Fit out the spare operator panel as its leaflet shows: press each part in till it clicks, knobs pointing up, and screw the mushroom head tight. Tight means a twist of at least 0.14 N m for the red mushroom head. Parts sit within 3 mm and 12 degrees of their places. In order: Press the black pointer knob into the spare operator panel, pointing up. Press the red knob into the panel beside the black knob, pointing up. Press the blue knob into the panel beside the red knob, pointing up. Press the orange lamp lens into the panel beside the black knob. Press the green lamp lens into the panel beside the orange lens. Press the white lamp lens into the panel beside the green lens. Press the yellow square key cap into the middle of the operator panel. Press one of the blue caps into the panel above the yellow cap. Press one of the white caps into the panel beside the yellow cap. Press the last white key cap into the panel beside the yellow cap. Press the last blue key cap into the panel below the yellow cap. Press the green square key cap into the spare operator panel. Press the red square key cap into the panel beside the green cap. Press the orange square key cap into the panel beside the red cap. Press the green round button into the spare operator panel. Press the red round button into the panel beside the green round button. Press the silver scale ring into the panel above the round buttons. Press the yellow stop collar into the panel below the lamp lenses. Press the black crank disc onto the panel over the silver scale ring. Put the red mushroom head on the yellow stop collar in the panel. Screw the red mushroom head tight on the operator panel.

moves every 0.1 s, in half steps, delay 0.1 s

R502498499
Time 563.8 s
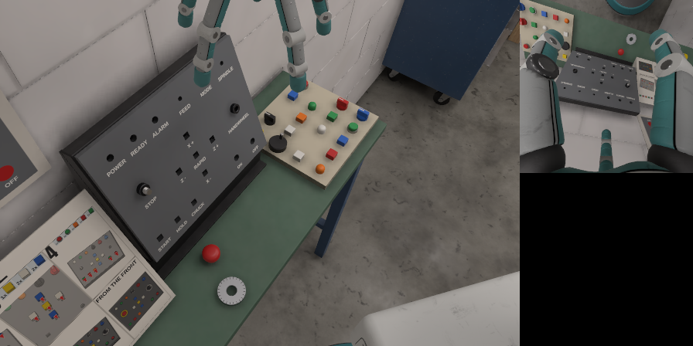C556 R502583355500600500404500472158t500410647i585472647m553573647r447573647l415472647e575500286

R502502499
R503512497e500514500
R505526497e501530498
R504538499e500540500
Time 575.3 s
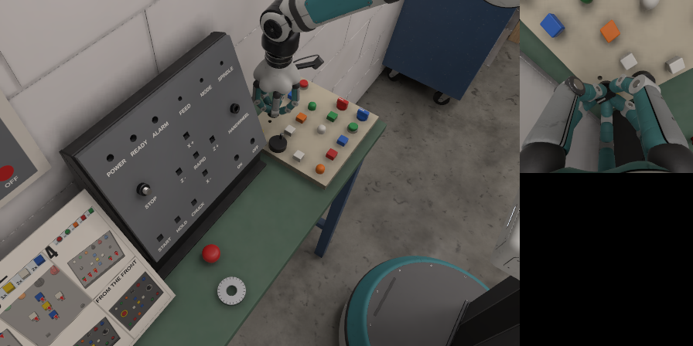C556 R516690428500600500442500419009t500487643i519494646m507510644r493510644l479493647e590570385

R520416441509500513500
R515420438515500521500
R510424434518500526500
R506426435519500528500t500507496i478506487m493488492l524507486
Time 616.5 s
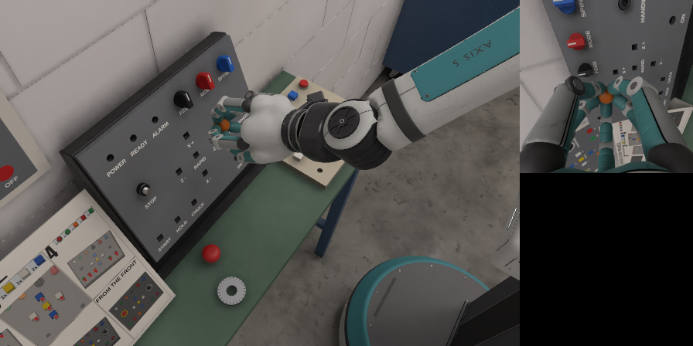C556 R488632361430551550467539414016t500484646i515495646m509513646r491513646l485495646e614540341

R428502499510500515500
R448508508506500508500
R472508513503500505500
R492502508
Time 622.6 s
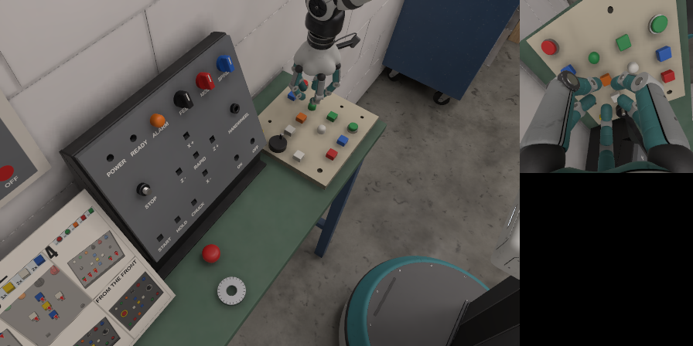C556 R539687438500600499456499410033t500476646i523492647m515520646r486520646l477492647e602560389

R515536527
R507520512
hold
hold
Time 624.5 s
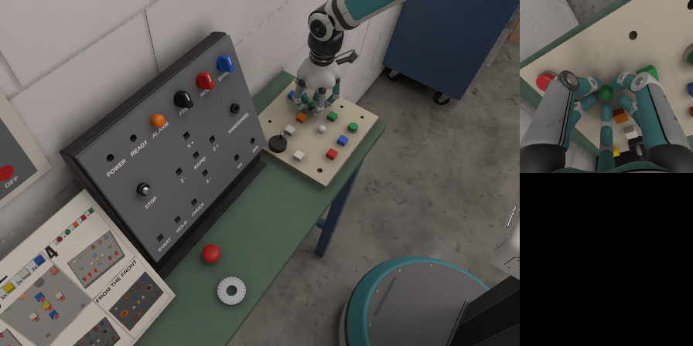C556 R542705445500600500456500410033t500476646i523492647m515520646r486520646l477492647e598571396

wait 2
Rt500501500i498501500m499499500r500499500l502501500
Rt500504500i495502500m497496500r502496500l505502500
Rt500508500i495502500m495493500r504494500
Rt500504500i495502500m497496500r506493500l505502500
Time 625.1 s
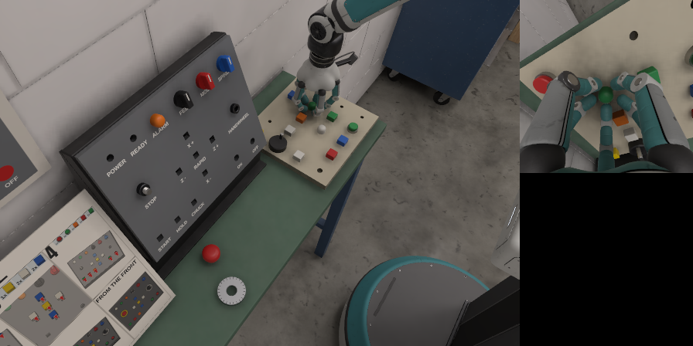C556 R542705444500600500456500410030t500477646i521493647m514519647r486519646l479493647e597571397

Rt500504500i495502500m497496500r503496500l505502500
Rl503501500
R502498501t500505497i493502496m495494496r503495496l506502496
Rt500509495i487504492m492488492r508489492l513504492
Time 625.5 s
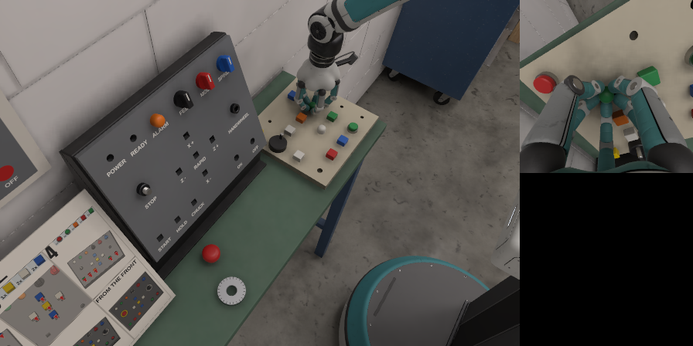C556 R542705444500600500456500410019t500482647i517495648m511514647r490514647l483495647e597571397

Rt500512493i483506489m489485489r511485489l517505489
Rt500509495i487504492m492489492r508489492l513504492
hold
Rr508490493l512504493
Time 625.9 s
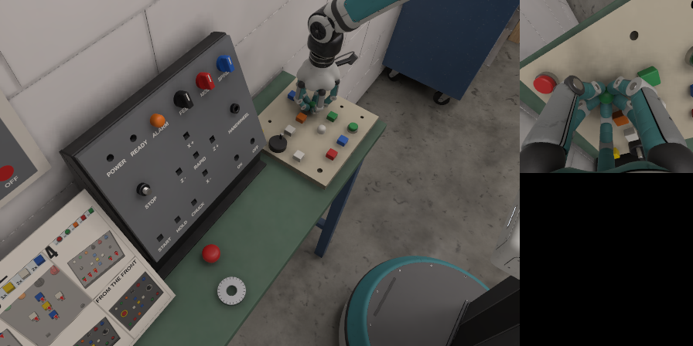C556 R542705445500600500456500410017t500484646i515495646m509513646r490513646l484495646e597572397

hold
R502494499
R502476499
R501456496
R497436481
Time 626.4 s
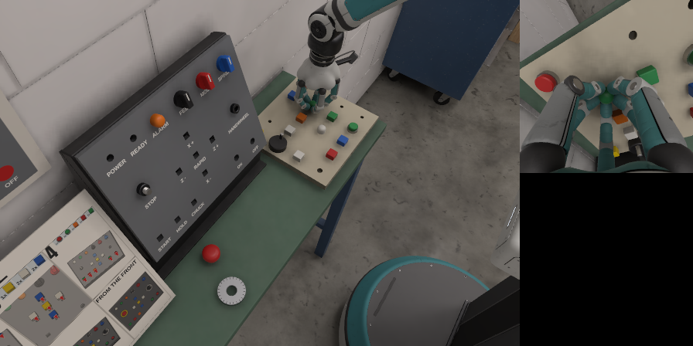C556 R542702444500600500456500410017t500484646i515495646m510513646r490513646l484495646e599568395

R491424464
R485422448
R481426434500500500500t500510495i487505492m492488492r508489492l513504492
R475430427t500511494i485505491m491487491r509487491l515505491
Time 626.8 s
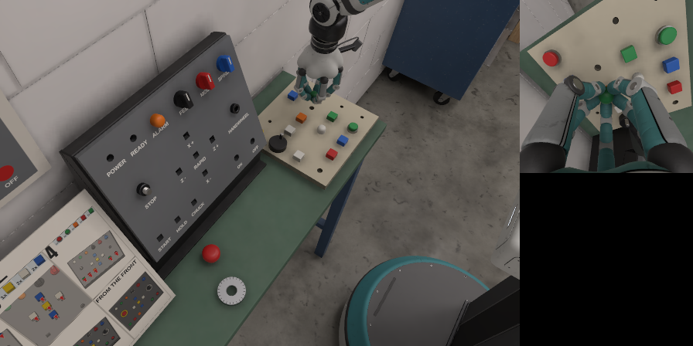C556 R539686436500600500456500410017t500484646i515495646m510513646r490513646l484495646e603557386

R473434424t500513493i483506489m490485489r511486489l517505489
R469438423t500513492i482506488m489484488r511485489l518506489
R468442421
R466444420501500504500
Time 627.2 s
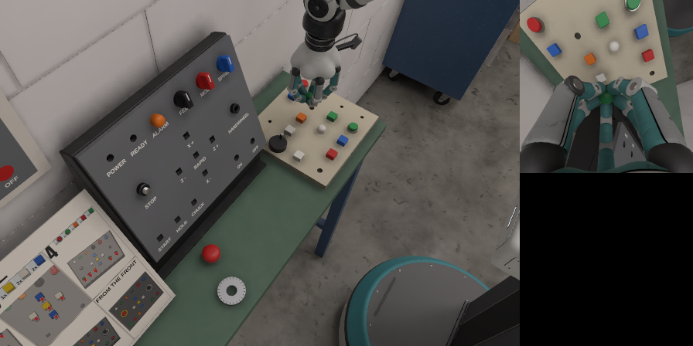C556 R534674421500600501456500410016t500484645i515495646m510513646r490513645l485495646e605551377

R464446421504500507500
R464446421510500515500t500508495i488504493m493489493r507490493l512504493
R462448421514500523500
R460450420518500526500
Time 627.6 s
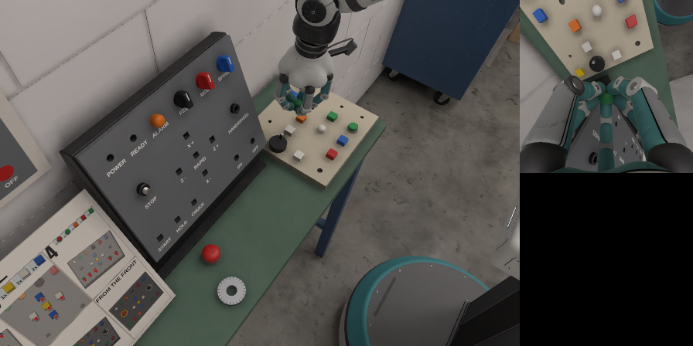C556 R525662403494600505456502410016t500484645i515495646m510513646r490513645l485495646e609545366

R459452424519500528500t500509496m492490493
R458456428519500530500
R459458431521500531500
R458460434521500529500
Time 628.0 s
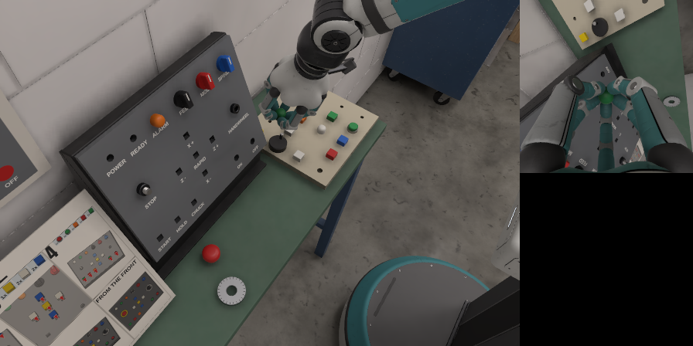C556 R514651385471593521454506411017t500484646i515495646m510513646r490513645l484495646e618538354

R456464436521500529500
R455466438521500531500
R453466439519500530500t500510494i487504492m492488492r508489492l513504492
R450466442519500530500
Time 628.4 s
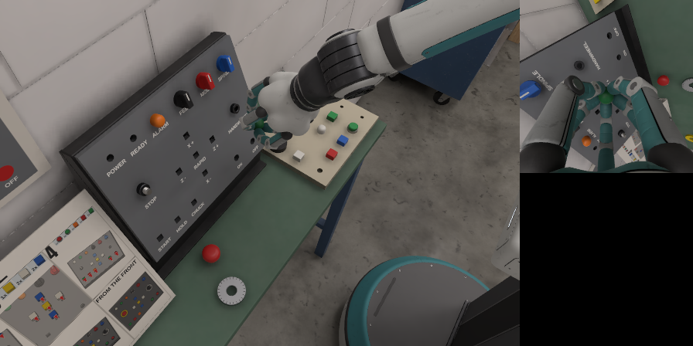C556 R503643371452580535453510412017t500484646i515495646m509513646r490513645l484495646e618537347

R446468441521500531500r508489493
R439468442523500531500t500511494i485505491m491487491r509488492l515505492
R433470444521500531500t500513493i483506489m490485489r510486490l517505490
R425472448521500531500i482506488m489484488r511485489l518505489
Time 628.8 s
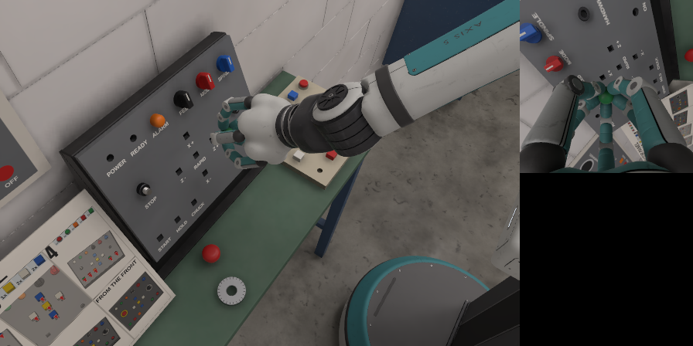C556 R489636358436561546450513414016t500484645i515495646m509513646r490513645l484495646e612541340

R422474453519498528500i482506489
R420484467518498526500t500513492m489485489
R423492485515500521500
R440502500507500512500
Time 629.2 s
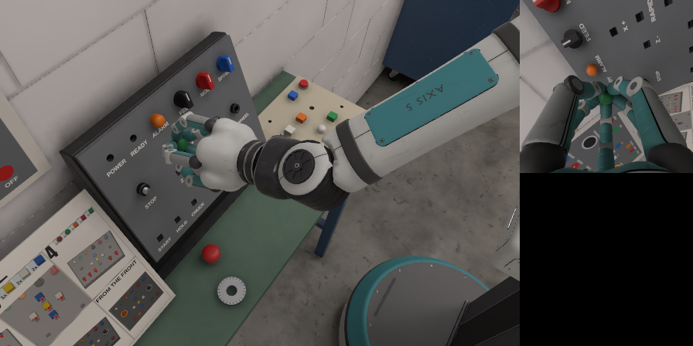C556 R473632350427543552449514415016t500484645i515495646m509513645r490513645l485495646e602547336

R459506512503500505500
R484504512
R498498506t500511494i485504491m491487491r509488491l515505491
R504496501t500509495i488503493m493489493r507490493l512504493
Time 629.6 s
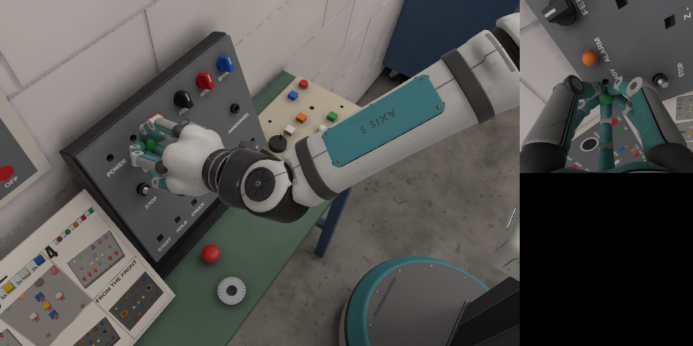C556 R463633350425538554447515416016t500484645i515495646m509513645r490513645l485495645e595554335

hold
hold
Rr507490494
hold
hold
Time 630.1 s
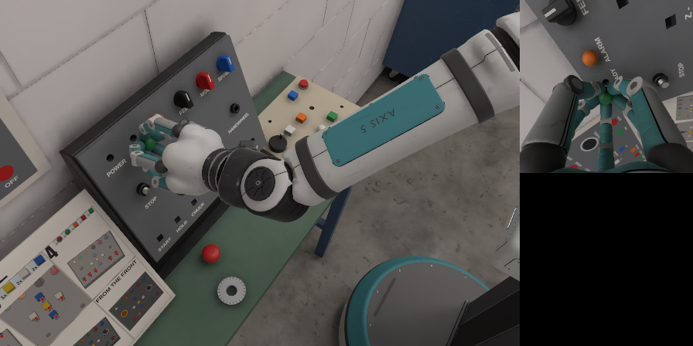C556 R463633350424537554448515416017t500484645i515495646m510513646r490513645l484495646e595554335

hold
R498500506
R493504510
R488504513
R489504511
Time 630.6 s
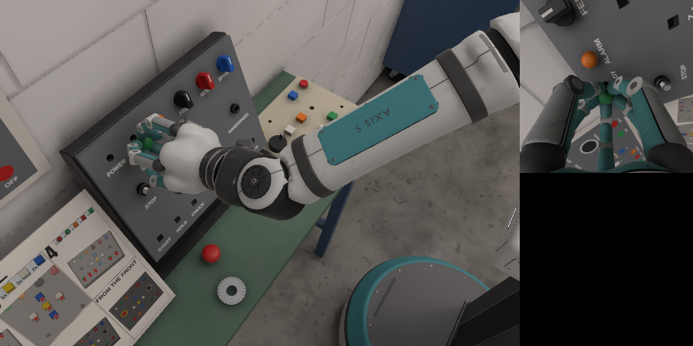C556 R461634352425538554448515416017t500484645i515495646m510513646r490513645l484495646e593555335

R493502510
R495502509
R494502507
R494502507
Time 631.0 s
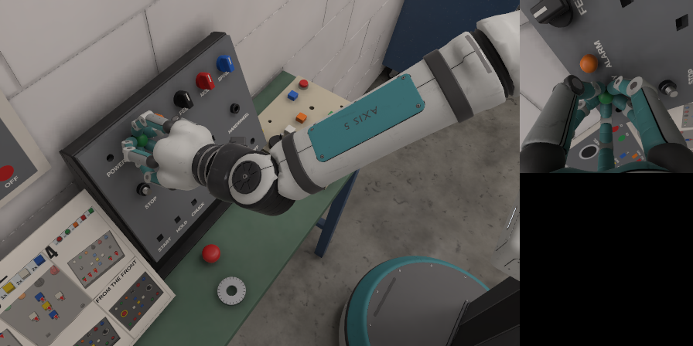C556 R459635354425537554448515416017t500484645i515495646m510513646r490513645l484495646e592557336

R493502509t500510495i487504493r508489493l513503493
R493502509i488504493r508490493l512503493
R496502507
R496502505i487504493r508489493l513504493
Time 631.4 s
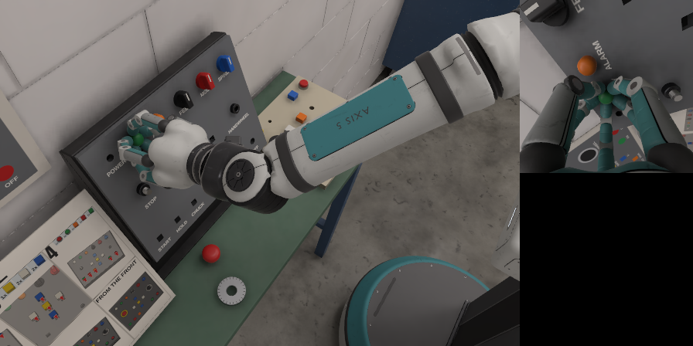C556 R457636355424537554448515416016t500484645i515495646m510513646r490513645l484495646e590558336

Rt500512493i485505491m491487491r509488491l515504491
Rt500513492i483505490m490485490r510486490l517505490
Rt500514492i483505489m489484489r511485489l518505489
hold
R498500506
R501498502
R506496500
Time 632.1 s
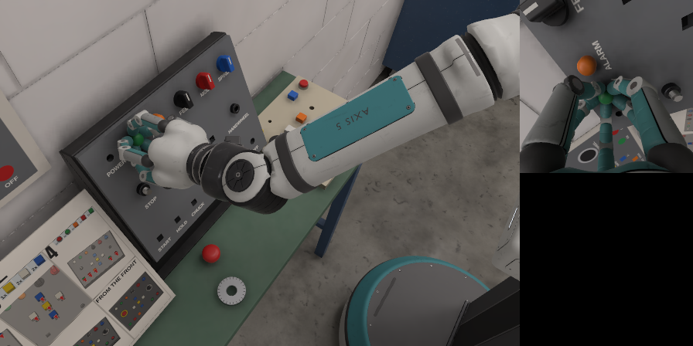C556 R457636355424537554448515416016t500484645i515495645m509513645r490513645l485495645e590558336

hold
Rt500512494i486504492m491487491r509488492l515504492
Rt500510494i488504493m493489492r508490493l513504493
Rt500510495i489503494m493489493r507491494l512503494
Rt500508496i491503495m495492495r506493495l509503495
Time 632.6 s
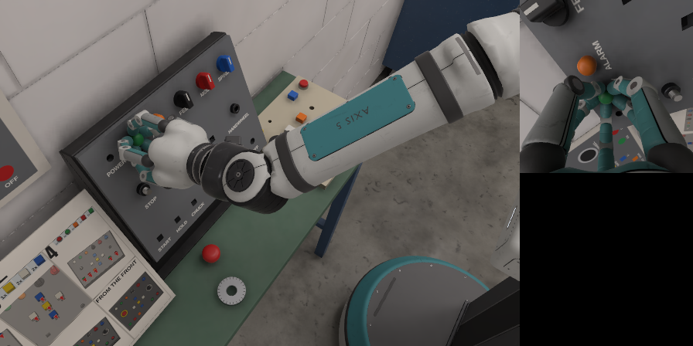C556 R457635355424537554448515416018t500483646i516495646m510514646r490514646l484495646e590558336

Rt500503499i497501499m498497499r502497499l503501499
R504498501t500499500i500499500m499500500r500499500l500499500
Rm500500499r499500500
Rt500499499i500500499m500500499r500500499l499500499
Ri501500499m501500499r500501499l499500499
Rt500497500i503499500m502502500r499502500l497499500
R506496500t500498500i502499500m501501500r499501500l499499500
R522488489498500499500t500497500i503499500m502503500r498503500l497499500
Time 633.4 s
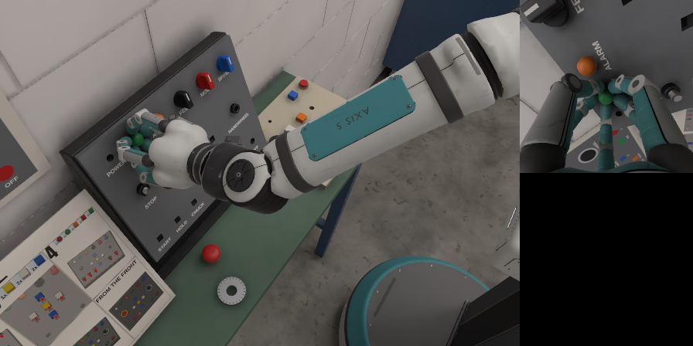C556 R457636355425537554448515416023t500480646i518494646m511515646r488515646l481494646e590558336

R539482478497498497500
R563484474494496490500t500498500i502499500
R584494482491496481500t500498501i503500501m501502501r499502501l498499501
R595512501488494476500t500498501m501502501
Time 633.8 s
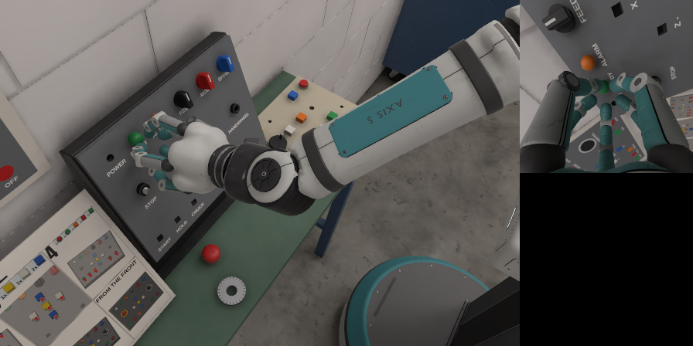C556 R467634350426543551450515415028t500478645i521493646m513518646r487518646l479493646e596552336

R595530518485492471500i502500501m501502501r499502501l498500501
R589542531484492469500
R583546538484492467500l499500500
R575548544484492467500t500499500
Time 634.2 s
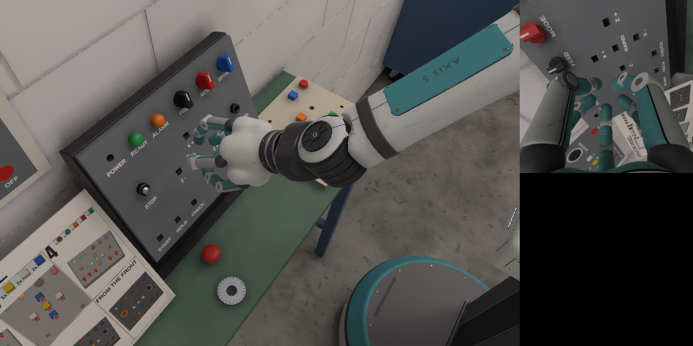C556 R487641354434563541458515410032t500476646i523493647m514519647r486519647l477493647e609542340

R570546546482492466500
R564546547482494466500
R560542546484494469500
R557544549486492469500
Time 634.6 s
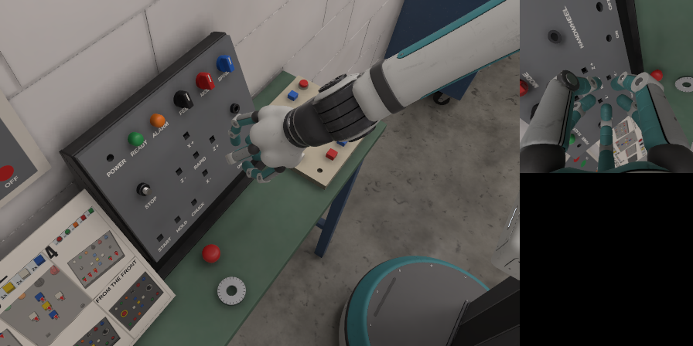C556 R502652364450582529467513407032t500475646i523493647m514519647r486520647l477493647e614539346

R556544551486492469500
R557546555484492469500
R559548558482490466500
R559550564482490466500
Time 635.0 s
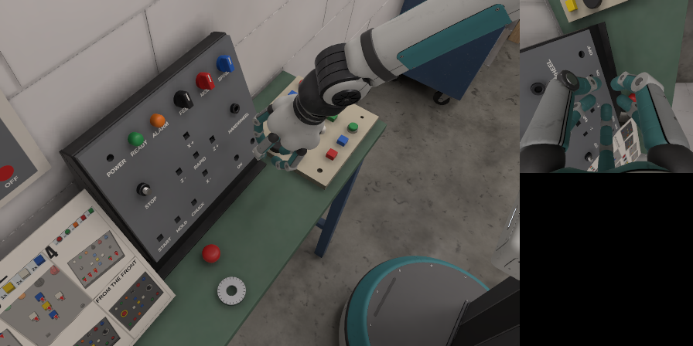C556 R514663375469594517475509404033t500475646i523493647m514519647r486520647l477493647e613540352

R560552568484492469500
R559550572485492471500
R560548575487492472500
R558548576491494479500
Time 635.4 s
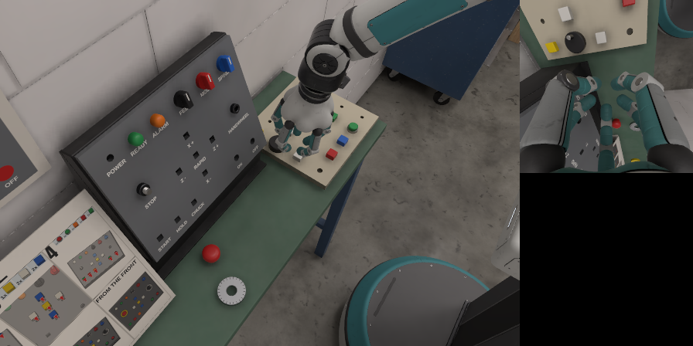C556 R527675390492600504483502401033t500475646i523493647m514519647r486520647l477493647e607545362

R557546578495498488500
R556544582
R554542583
R548538582
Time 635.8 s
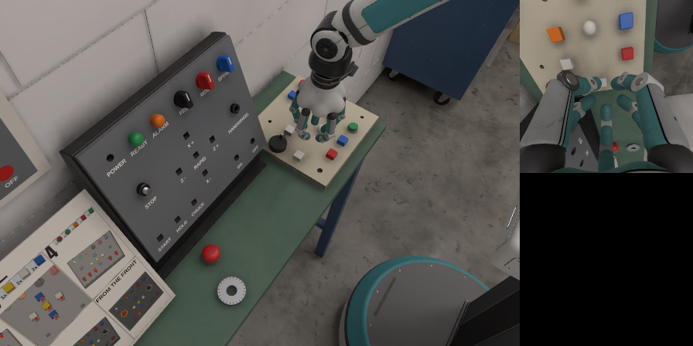C556 R540687410500600500485499401033t500475646i523493647m514519647r486520647l477493647e604551375

R541534578
R530530562
R519526545
R510518524
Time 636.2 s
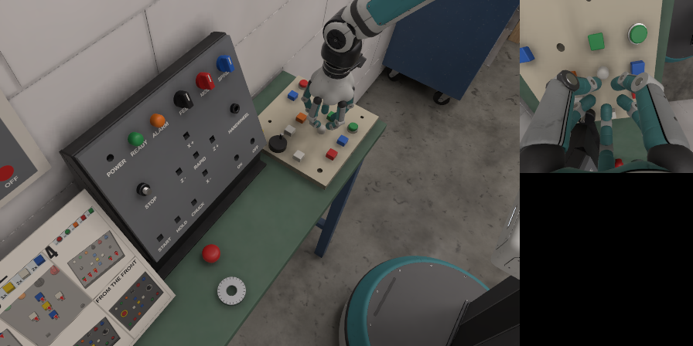C556 R546693423500600500485500401033t500475646i523493647m514519647r486520647l477493647e603555382

R506506508
hold
hold
hold
